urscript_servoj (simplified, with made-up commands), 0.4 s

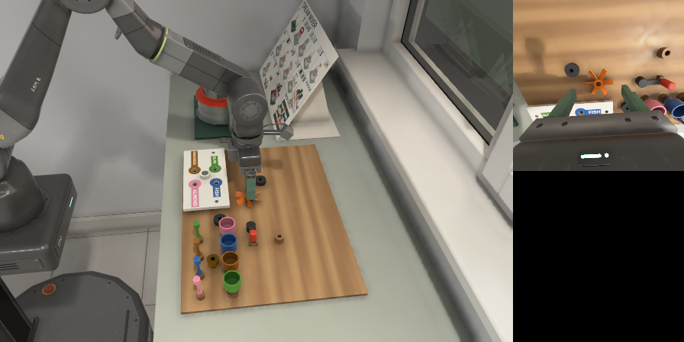R joints -6 48 77 0 55 6, 620 -4 71, 0 0 -100, 0 -100 0, 86. Torso joints 458. Base. Camera 541 -761 773, 10 74 -66, 99 -12 0
servoj([-0.1085, 0.8393, 1.3392, 0.0015, 0.9566, 0.1094])
rq_move(56)
set_torso([0.458])
set_base([0.000, 0.000, 0.0000])

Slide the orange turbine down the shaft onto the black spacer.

servoj([-0.1081, 0.8871, 1.3509, 0.0016, 0.8971, 0.1090])
set_base([0.000, 0.000, -0.0002])
